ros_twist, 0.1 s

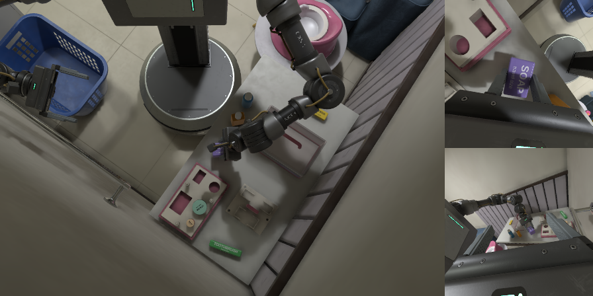R 412 -230 431, 26 96 -13, 94 -27 -18, 110. L 492 161 61, 1 -31 -95, -100 -5 0, 47. Base. Camera 730 144 1445, -17 1 -99, 1 100 1

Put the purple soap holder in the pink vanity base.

right_twist: {linear: {x: 0.000, y: 0.000, z: 0.000}, angular: {x: 0.00, y: 0.00, z: 0.00}}
right_gripper: {position: 0.110}
left_twist: {linear: {x: 0.117, y: -0.104, z: 0.122}, angular: {x: 0.00, y: 0.00, z: 0.69}}
left_gripper: {position: 0.037}
cmd_vel: {linear: {x: 0.000, y: 0.000}, angular: {z: 0.00}}
